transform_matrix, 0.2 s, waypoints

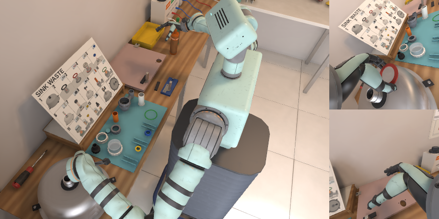R 421 -403 1057, 52 63 -58, 77 -64 0, 81, tips 13 -10 103, 18 89 104, 3 90 105. L 421 354 933, -6 -8 -100, -84 55 0, 56, tips 13 -6 104, 21 -74 105, 6 -74 105. Base. Camera 30 681 1839, 19 -61 -77, -93 -37 6
right matrix: 0.368 0.769 0.523 0.421 0.442 -0.640 0.629 -0.403 0.818 0.000 -0.575 1.057; gripper: 0.081; thumb: 0.013 -0.010 0.103; index: 0.018 0.089 0.104; middle: 0.003 0.090 0.105
left matrix: -0.545 -0.837 -0.057 0.421 -0.833 0.548 -0.079 0.354 0.098 0.004 -0.995 0.933; gripper: 0.056; thumb: 0.013 -0.006 0.104; index: 0.021 -0.074 0.105; middle: 0.006 -0.074 0.105
base: 0.000 0.000 0.000

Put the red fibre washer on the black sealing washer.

right matrix: 0.368 0.768 0.524 0.421 0.442 -0.640 0.629 -0.403 0.818 0.000 -0.575 1.057
left matrix: -0.423 -0.905 -0.050 0.446 -0.899 0.426 -0.098 0.394 0.110 0.003 -0.994 0.943; gripper: 0.042; thumb: 0.013 -0.015 0.104; index: 0.020 -0.069 0.105; middle: 0.006 -0.071 0.105
